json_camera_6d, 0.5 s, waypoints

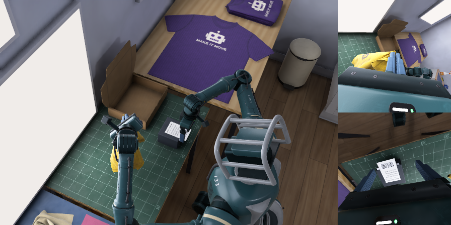R 87 85 1722, -6 61 79, -45 69 -56, 110. L -160 21 1349, -12 -38 92, 80 -59 -14, 2. Base. Camera 1579, 6 -61 -79
{"right": {"position": [0.087, 0.085, 1.722], "rotation": [0.893, 0.387, -0.230, -0.446, 0.694, -0.565], "gripper": 0.110}, "left": {"position": [-0.160, 0.021, 1.349], "rotation": [-0.593, -0.712, -0.375, 0.795, -0.590, -0.138], "gripper": 0.002}, "base": [0.000, 0.000, 0.000]}

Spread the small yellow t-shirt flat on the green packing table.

{"right": {"position": [0.087, 0.085, 1.722], "rotation": [0.893, 0.387, -0.230, -0.446, 0.694, -0.565], "gripper": 0.081}, "left": {"position": [-0.159, 0.004, 1.313], "rotation": [-0.593, -0.712, -0.375, 0.796, -0.590, -0.139], "gripper": 0.000}, "base": [0.000, 0.000, 0.000]}
